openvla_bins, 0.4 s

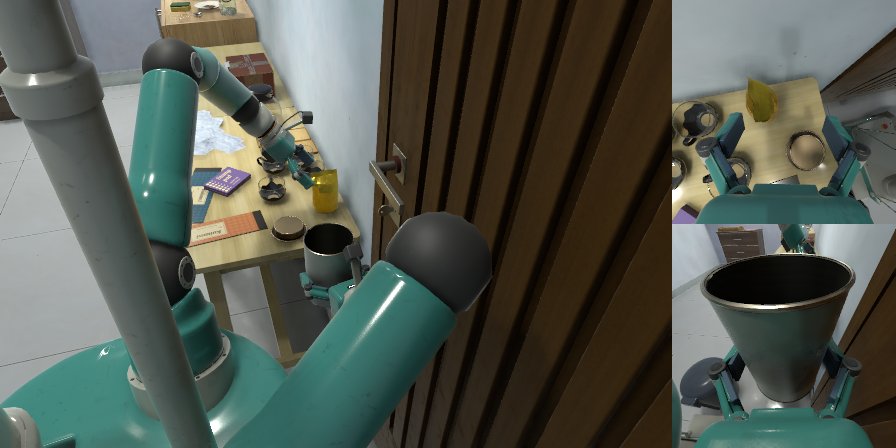R -13 88 881, -40 -34 85, 91 -27 32, 85. L -62 -122 1173, 62 60 51, 5 62 -78, 96. Camera 771, -1 -78 -62

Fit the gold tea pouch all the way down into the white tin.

128 128 128 128 128 128 202 155 111 151 126 96 122 254
